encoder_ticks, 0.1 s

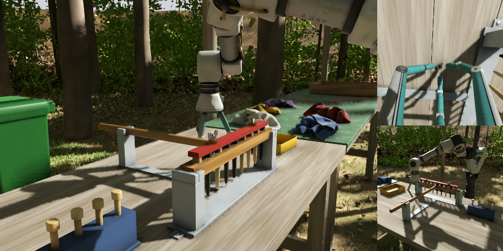R joints 118 30 106 97 70 60 -42, 265 -753 46, -1 0 -100, -23 97 0, 35, tips 0 -23 200, 21 12 199, -21 12 199. Torso joints 314. Base. Camera 636 206 369, -29 -93 -21, -95 30 -1
3391,2391,3251,3149,2843,2734,1572,35,0,-23,200,21,12,199,-21,12,199,314,0,0,2048

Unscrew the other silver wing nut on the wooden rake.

3407,2357,3224,3177,2832,2755,1604,26,0,-19,200,17,10,199,-17,10,199,314,0,0,2048
